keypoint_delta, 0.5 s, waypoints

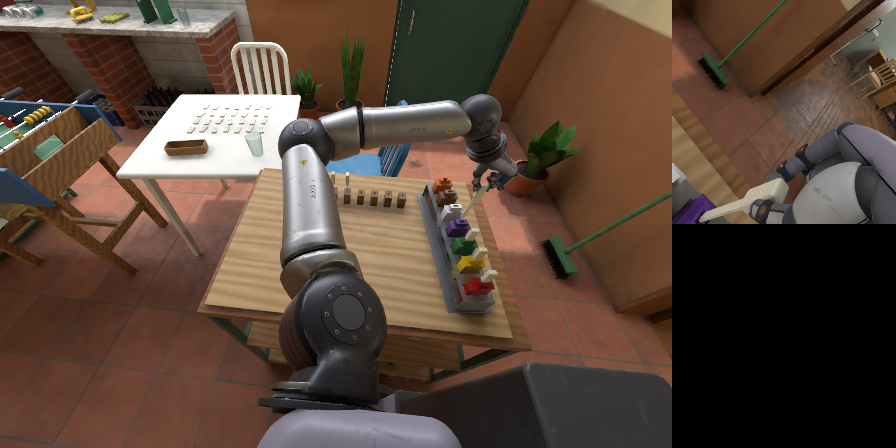R 335 399 415, 0 100 1, 100 0 -1, 6, tips 14 26 104, 14 51 106, 6 38 53, -8 36 47. Base. Head -85 52. Camera 1419, 0 79 61, 100 0 0

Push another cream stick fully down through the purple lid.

R495532500514500497502499497t502517494i501483493m500500500r500500500
